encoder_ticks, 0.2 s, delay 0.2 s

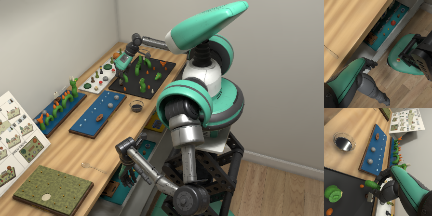R joints 40 54 -28 104 70 -77 -47, 516 -269 108, 22 -26 -94, 36 92 -17, 12, tips 15 32 124, 23 59 125, 6 59 125, -10 42 56, -22 42 51. L joints -34 45 9 140 45 -95 13, 181 268 -28, -61 10 -78, -74 26 61, 96, tips 15 12 123, 21 -106 124, 4 -106 125, -13 -107 122, -28 -104 102. Torso joints 291. Base. Camera -190 1032 1035, 27 -74 -62, -94 -35 1
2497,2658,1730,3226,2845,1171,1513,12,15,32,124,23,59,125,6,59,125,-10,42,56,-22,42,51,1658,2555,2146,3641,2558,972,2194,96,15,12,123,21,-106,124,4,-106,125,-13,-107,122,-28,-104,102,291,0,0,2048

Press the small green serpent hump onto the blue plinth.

2549,2532,1639,3241,2555,1125,1923,0,17,53,117,22,49,122,6,49,120,-11,42,57,-21,41,51,1658,2554,2147,3641,2558,972,2194,96,15,12,123,21,-106,124,4,-106,125,-13,-107,122,-28,-104,102,291,0,0,2048
